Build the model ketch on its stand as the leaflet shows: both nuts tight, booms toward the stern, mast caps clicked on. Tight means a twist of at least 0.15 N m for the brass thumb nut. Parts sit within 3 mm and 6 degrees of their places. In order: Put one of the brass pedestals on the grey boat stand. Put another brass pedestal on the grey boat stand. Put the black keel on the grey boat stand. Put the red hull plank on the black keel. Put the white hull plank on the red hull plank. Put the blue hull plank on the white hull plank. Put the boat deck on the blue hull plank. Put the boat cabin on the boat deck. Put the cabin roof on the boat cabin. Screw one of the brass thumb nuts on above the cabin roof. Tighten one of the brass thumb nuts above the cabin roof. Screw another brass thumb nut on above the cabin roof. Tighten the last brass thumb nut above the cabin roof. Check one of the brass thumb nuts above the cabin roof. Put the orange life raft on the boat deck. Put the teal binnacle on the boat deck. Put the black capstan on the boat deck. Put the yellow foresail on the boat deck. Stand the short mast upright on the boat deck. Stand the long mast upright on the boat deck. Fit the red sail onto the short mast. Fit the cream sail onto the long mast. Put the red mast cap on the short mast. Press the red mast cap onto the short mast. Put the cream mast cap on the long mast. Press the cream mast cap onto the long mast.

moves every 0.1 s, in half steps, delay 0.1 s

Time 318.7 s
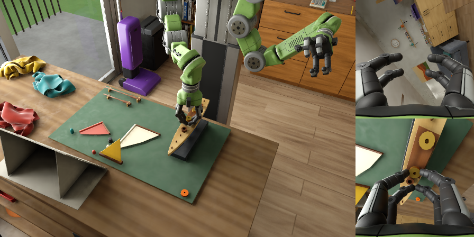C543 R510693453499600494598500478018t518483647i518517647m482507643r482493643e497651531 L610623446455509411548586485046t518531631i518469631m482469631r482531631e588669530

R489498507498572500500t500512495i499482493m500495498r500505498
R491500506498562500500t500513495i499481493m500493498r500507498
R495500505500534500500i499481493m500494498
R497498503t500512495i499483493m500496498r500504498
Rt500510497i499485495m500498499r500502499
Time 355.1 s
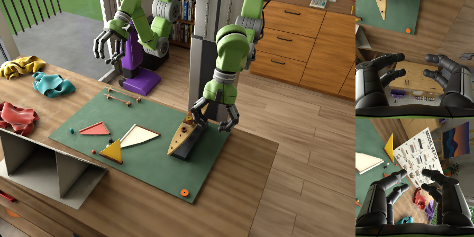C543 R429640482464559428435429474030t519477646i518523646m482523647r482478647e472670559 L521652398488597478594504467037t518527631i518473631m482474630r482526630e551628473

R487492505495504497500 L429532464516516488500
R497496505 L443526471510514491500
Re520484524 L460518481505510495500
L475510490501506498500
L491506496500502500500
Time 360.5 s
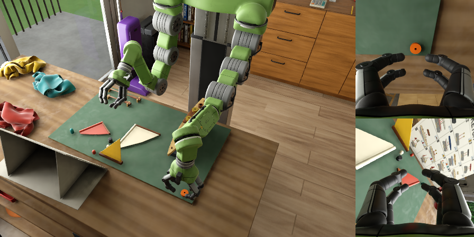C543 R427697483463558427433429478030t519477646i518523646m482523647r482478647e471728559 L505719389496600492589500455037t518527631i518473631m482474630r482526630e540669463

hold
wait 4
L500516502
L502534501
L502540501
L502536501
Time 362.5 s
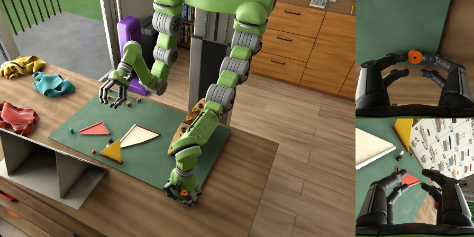C543 R427697483463558427433429478030t519477646i518523646m482523647r482478647e471728559 L505730389496600492589500455024t518520630i518480630m482481631r482519631e541672463

Lt500497498i500510496m500511495r500489495
Lt500492495i500517491m500516491r500484491
Lt500489494i500517490m500516490r500484490
Lt500488495i500518491m500511495r500489495
Lt501488496i500517492m500507498r500493498
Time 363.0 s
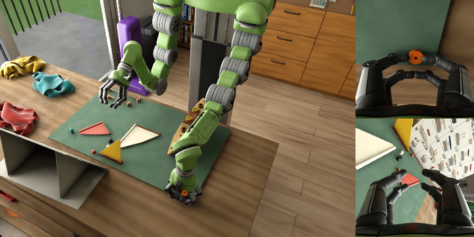C543 R427697483463558427433429478030t519477646i518523646m482523647r482478647e471728559 L505730389496600492589500455021t518520629i518483629m482493624r482507624e541673463

Lt501490496i500516493m500505499r500495499
Lt500492498i500513495m500502500r500498500
Lt500495498i500510496m500500501r500501501
R500498502 L501498504t500497499i500506498m500497502r500503502
R500490502e502492501 L501492504t500498499i500505498m500495502r500505502e500492500
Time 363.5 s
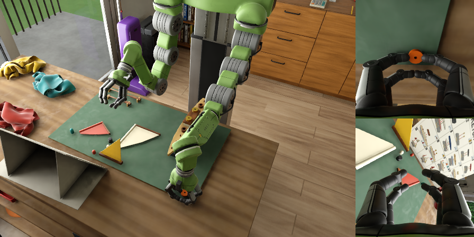C543 R427697483463558427433429478030t519477646i518523646m482523647r482478647e471728559 L505730389496600492589500455021t519520630i518483630m482493627r482508627e541672463

R502478501e502480501 L501480504t500498500i500504499m500495502r500504502e500480500
R502468501e502470501 L502468501t500498500i500503499m500496502r500504502e500468498
R501460504e500464500 L503460503e500460498
R501452504e497458497 L503450503t500498499i500502499m500498501r500502501e500452498
R500446502e496452491 L501444504r500502501e500448498
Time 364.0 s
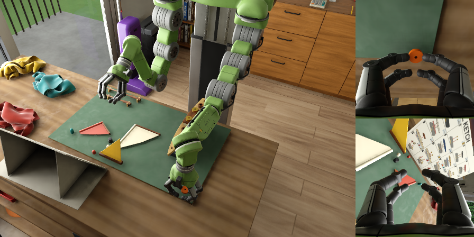C543 R427688483463557427433429478030t519477646i518523646m482523647r482478647e471720558 L505721389496600492589500454022t519521631i518483631m482487630r482513629e541664463

R502448500e496452493 L501446504e500448498
R502452501e499454496 L501452504e500450498
R500456502e500458500 L503456505e500452498
R500456502e500458500 L503456503t500497498i501504498m500501499r500498499e500452500
R500454502e500458500 L503456503e500454498
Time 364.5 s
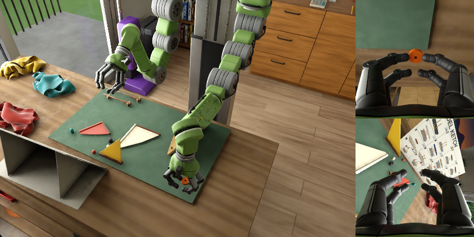C543 R427675483463558427433429478030t519477646i518523646m482523647r482478647e471707558 L505708389496600492589500455023t519521631i518482631m482487630r482514630e541652463

R502454501e500456500 L501454504e500452498
R502456501e500458500 L501454504t500496499i501505498m500502500e500452498
R500456502e500458498 L503454505i501506498r500498499e500454498
R500454502e500458498 L503454503i501506498m500502500e500452498
R500454502e500458500 L501456504i501506498e500452498
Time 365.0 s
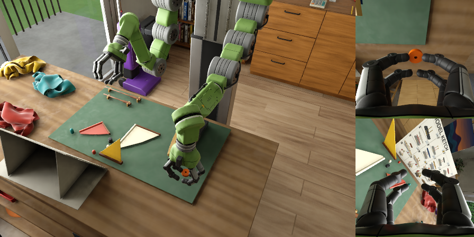C543 R427663483463558427433429478030t519477646i518523646m482523647r482478647e471695557 L505696389496600492589500455022t519520631i518483630m482489629r482511629e541640463

R502456501e502458500 L501456504t500497499i501505498m500499500r500501500e500452498
R501456504e500458500 L503454505i501504499e500452498
R501456504e500458500 L503456505t500498499i501503499r500502501e500454498
R500456502e500458500 L503456503i501503499m500498501e500452498
R502456501e500458498 L501456504i501503499r500502501e500452498
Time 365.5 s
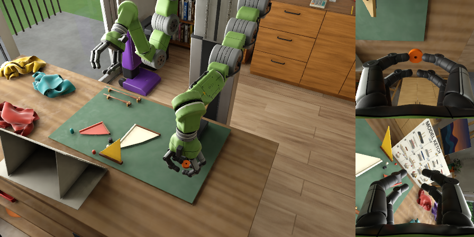C543 R427651483463558427433429478030t519477646i518523646m482523647r482478647e471683558 L505684389496600492589500455022t519521631i518482631m482488629r482512629e541628464

R502456501e500458498 L501454504t500499499i501503499e500454498
R500458502e502460500 L501458504i501503499m500499500e500454498
R500466502e505464505 L503466503i501503499e500456498
R500476502e506472509 L503476505t500497499i501504499m500501500r500499500e500466500
R500486502 L503486505i501504498m500502499
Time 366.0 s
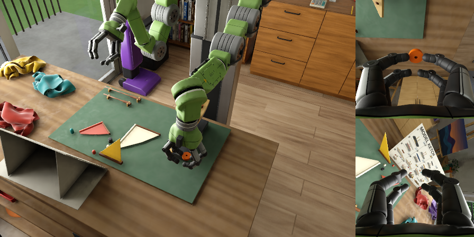C543 R427641483463558427433429478030t519477646i518523646m482523647r482478647e472673559 L505674389496600492589500455023t519521631i518483631m482487630r482514630e541617464

Lt500496499i501505498r500498499
Li501505498
Lt500497499i501504498
Li501504498m500499500r500501500
R503498503 Lt500498499i501503499m500499501r500501501
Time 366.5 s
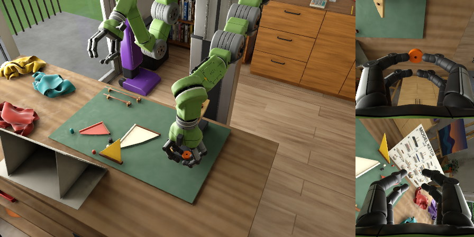C543 R427641483463558427433429478030t519477646i518523646m482523647r482478647e471672559 L505674389496600492589500455022t519521631i518483631m482488629r482512629e541617464

L497498515500504500500i501503499
L488500534500512500500i501503499m500499501r500501501
L478504561501526498500i501503499
L470506590501542496500i501503499m500499500r500501500
L471506608501554496500t500499499
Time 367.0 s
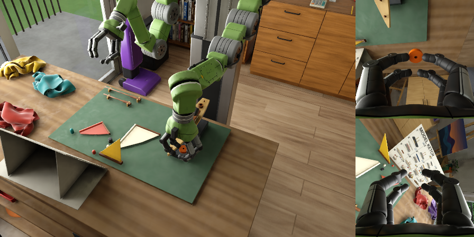C543 R427641483463558427433429478030t519477646i518523646m482523647r482478647e472672559 L500675401496600493579499439022t519521631i518482631m482487630r482513630e539629471

L475508615503564495500
L483510617505570495500t500498499i501503499
L492512617505574495500t499497498i501504498m500501499r500499499
Re499500496 L499512614505576495500t499496498i501505498m500502499r500498499e515518570
Re499500494 L506512610507576496500i501505497e524502572
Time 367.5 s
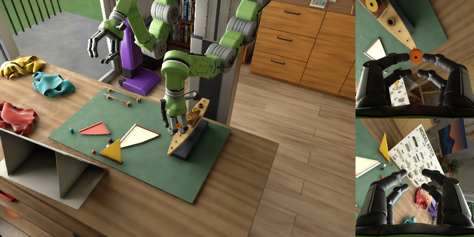C543 R427641483463558427433429478030t519477646i518523646m482523647r482478647e471673559 L496678432497600496525497403022t518521630i518483631m482487629r482513629e542644491

Re497500495 L514512610507578496500i501506497m500502499r500498499e532498572
Re497500495 L520514606505578497500i501505498e536498573
Re497500495 L526516605506578499500i501505498r500499500e543496574
Re497500495 L533516603506578499500i501504498e548496571
Re506498507 L541518601506578499500t501497499i501504498e552498570
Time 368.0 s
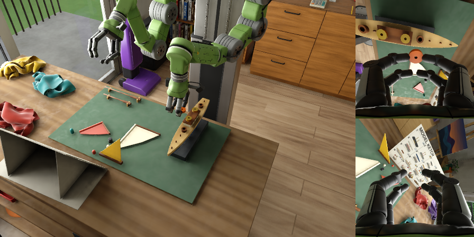C543 R427641483463558427433429478030t519477646i518523646m482523647r482478647e471673558 L502681460498600501455500411022t518521631i518483630m482489628r482511629e553645513

L547520600506578501500i501504499m500499501r500501501e556508571
L555522598506576501500t500498499i501503499m500498501r500502501
L562526596506574501500i501503499
L567532591506570501500i501503499m500498501
L572536583506564501500i501503499r500501501
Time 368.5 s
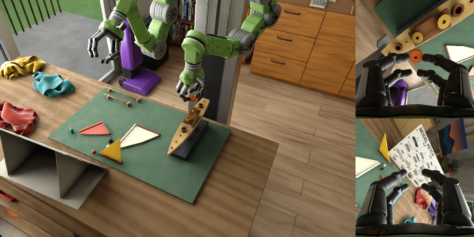C543 R427641483463558427433429478030t519477646i518523646m482523647r482478647e471673558 L517688486498600505408501460022t518521631i518483631m482487629r482513630e571650533

L567542570506554501500i501503499r500501500
L554546553504542501500i501503499
L537546534504530501500i501503499
L521538518504518499500i501504498m500501499r500499499
L508526506t500497499i501504498
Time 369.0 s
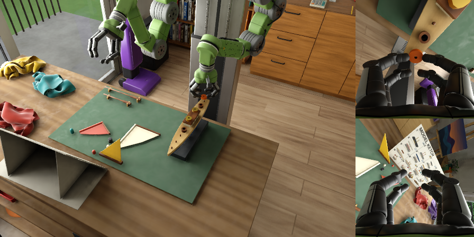C543 R427641483463558427433429478030t519477646i518523646m482523647r482478647e471673558 L529699498500600509400500495022t518521631i518482631m482487630r482514630e583659544

Li501505498m500502499r500498499
Lt500496499i501505498
Li501505498
Lt500497499i501505498
Li501504498
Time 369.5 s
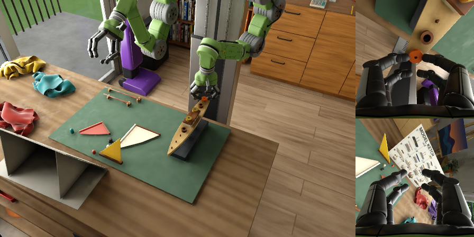C543 R427641483463558427433429478030t519477646i518523646m482523647r482478647e471673558 L529700498500600509400501495022t518520631i518483631m482488629r482512629e583659544

Lt500498499m500499501r500501501
Li501503499
Li501503499m500498501r500502501
Lt500499499
hold
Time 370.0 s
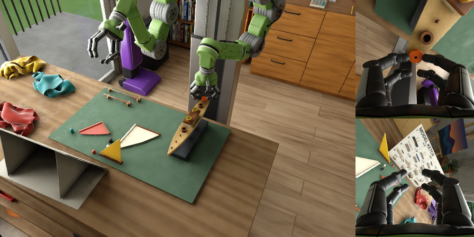C543 R427641483463558427433429478030t519477646i518523646m482523647r482478647e471673558 L529700498500600509400501495023t518521631i518483631m482487630r482513630e583659544

hold
Lt500497499m500501500r500499500
Li500504498m500501499
L502500500t500496498m500502499r500498499
Lt500497499
L500500500
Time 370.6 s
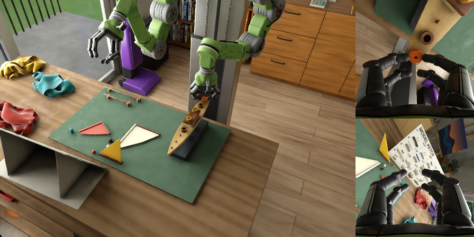C543 R427641483463558427433429478030t519477646i518523646m482523647r482478647e471673558 L530700498500600509400501495022t518521631i518483631m482488629r482512629e583660544

hold
Lm500499500r500501500
Lt501498499r500501501
Li500503499m500499501
Lr500501501
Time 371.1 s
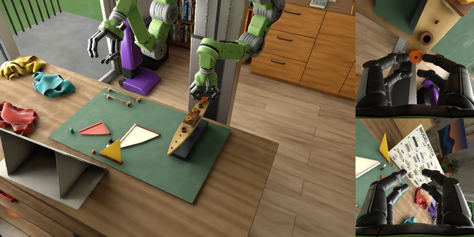C543 R427641483463558427433429478030t519477646i518523646m482523647r482478647e471673558 L529700498500600509400501495022t519521631i518483630m482488629r482513630e583660543

Lt500498499
hold
Li501503499
Li501503499m500499500
Li501503499r500501500
L503498503501500504500i501503499
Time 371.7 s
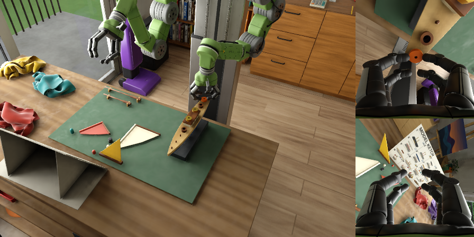C543 R427641483463558427433429478030t519477646i518523646m482523647r482478647e471673558 L529700498500600509400501495022t519521631i518483631m482487630r482513630e583660543

L505498505502500508500i501503499
L505498503501500506500i501503499m500501500r500499500
L502500501i501504498m500501499
Lt500497498i501504498r500499499
Li501504498
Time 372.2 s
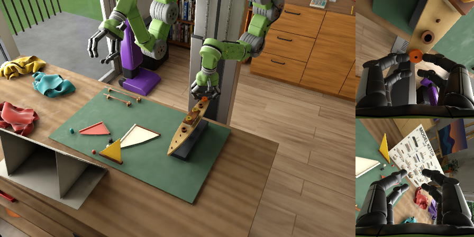C543 R427641483463558427433429478030t519477646i518523646m482523647r482478647e471673558 L530700498497599510400497495022t519521631i518483630m482487629r482513630e584660545

Lt500497499i501504499
Li501504498m500501500r500499500
Lt500496499i501505498
Lt500497499i501505498
Li501504499
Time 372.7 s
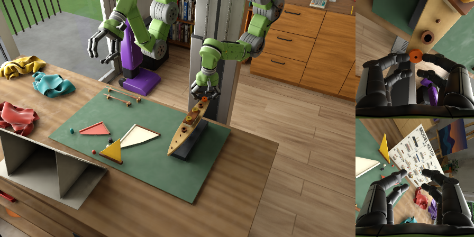C543 R427641483463558427433429478030t519477646i518523646m482523647r482478647e471673558 L530700498497599510400497495022t519520631i518483631m482488629r482512629e584660545

Li501504499r500501500
Lt500498499i501503499m500499501
Li501503499m500498501r500502501
L500502502t500499499i501503499
L500506502502500501500i501502499
L500508502i501503499
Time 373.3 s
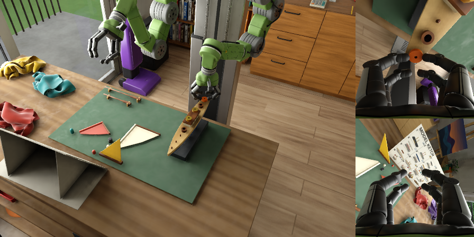C543 R427641483463558427433429478030t519477646i518523646m482523647r482478647e471673558 L530701498497599510400497495023t519521631i518483631m482487630r482513630e583661545

L502508501500500500500t500498499i501503499
L502508501t500497499i501504499m500501500r500499500
L500508502i501504498m500502499r500499499
Lt500496499i501504498r500498499
Lt500497499i501504498r500499499
